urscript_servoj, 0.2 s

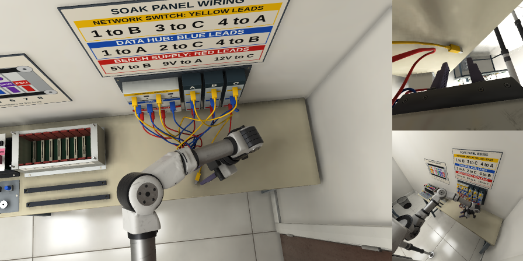R joints 4 107 119 86 64 111 -7, 627 -215 51, -20 70 -68, -96 -28 -1, 42. Torso joints 603. Base. Camera 491 -165 1189, 24 -6 -97, -25 -97 0
servoj([0.0662, 1.8666, 2.0769, 1.5063, 1.1119, 1.9293, -0.1212])
rq_move(159)
set_torso([0.603])
set_base([0.000, 0.000, 0.0000])

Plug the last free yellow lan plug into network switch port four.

servoj([0.0704, 1.8467, 2.0882, 1.4967, 1.1294, 1.9157, -0.1164])
set_base([0.000, 0.000, -0.0001])
